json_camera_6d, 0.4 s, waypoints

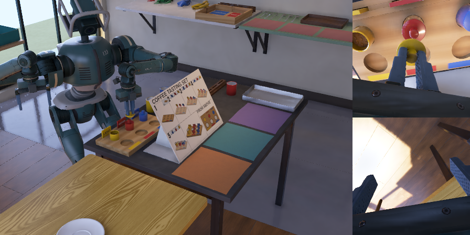R -612 -55 1797, -1 88 47, 93 -17 33, 110. L -216 -27 1934, 1 88 48, 84 -27 48, 15. Base. Camera 1007, 0 -88 -47
{"right": {"position": [-0.612, -0.055, 1.797], "rotation": [-0.370, -0.440, 0.818, 0.929, -0.168, 0.330], "gripper": 0.110}, "left": {"position": [-0.216, -0.027, 1.934], "rotation": [-0.548, -0.395, 0.738, 0.837, -0.272, 0.475], "gripper": 0.015}, "base": [0.000, 0.000, 0.000]}

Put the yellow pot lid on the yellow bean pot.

{"right": {"position": [-0.612, -0.055, 1.797], "rotation": [-0.376, -0.439, 0.816, 0.927, -0.170, 0.335], "gripper": 0.110}, "left": {"position": [-0.273, 0.007, 1.879], "rotation": [-0.545, -0.400, 0.736, 0.838, -0.256, 0.482], "gripper": 0.010}, "base": [0.000, 0.000, 0.000]}
